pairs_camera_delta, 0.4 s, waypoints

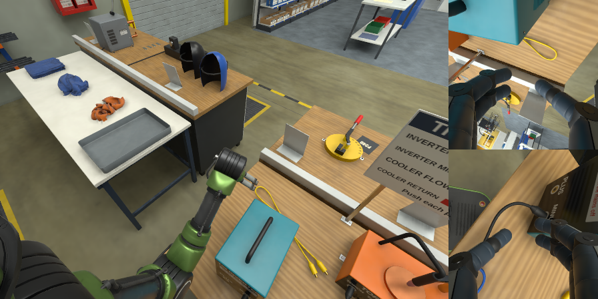R 107 561 600, -41 15 90, 5 -98 19, 28, tips 0 -23 145, 12 22 147, -12 22 147. L 87 125 780, 53 45 71, -70 -23 67, 29, tips 0 23 146, 12 -23 147, -12 -23 147. Base. Camera 978, 0 -67 -74

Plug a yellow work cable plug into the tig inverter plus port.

R: position x=-1 y=-1 z=+1 grip=+1 thumb thumb_x=+0 thumb_y=+0 thumb_z=+0 index index_x=+0 index_y=+0 index_z=+0 middle middle_x=+0 middle_y=+1 middle_z=+0 | L: position x=-1 y=+0 z=+0 rotation rx=+0.0 ry=+0.0 rz=+0.0 thumb thumb_x=+0 thumb_y=+0 thumb_z=+0 index index_x=+0 index_y=+0 index_z=+0 middle middle_x=+0 middle_y=+0 middle_z=+0 | base forward=-28 left=-56 turn_left=-6.0
